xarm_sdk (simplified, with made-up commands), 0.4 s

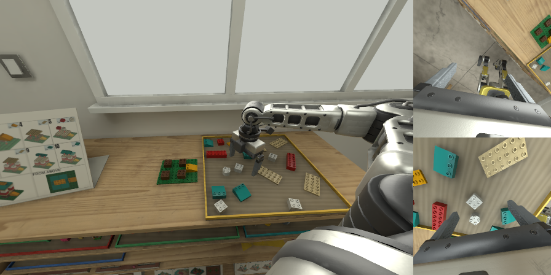R 360 -375 71, 0 1 -100, -100 0 0, 110. L 338 221 397, 0 0 -100, 0 -100 0, 110. Base. Head -33 35. Camera 114 -48 458, 69 -45 -57, -54 -84 0
right.set_servo_cartesian([359.7, -374.6, 71.2, -179.8, 0.3, -90.1])
right.set_gripper_position(850)
left.set_servo_cartesian([337.8, 220.8, 397.1, 180.0, 0.0, 0.0])
left.set_gripper_position(850)
base.move(0.0, 0.0, 0.0)
head.move(-33.0, 35.0)

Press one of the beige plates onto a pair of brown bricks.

right.set_servo_cartesian([305.2, -439.7, 70.1, -179.9, 0.0, -78.3])
left.set_servo_cartesian([337.8, 220.9, 397.1, 180.0, -0.1, 0.0])
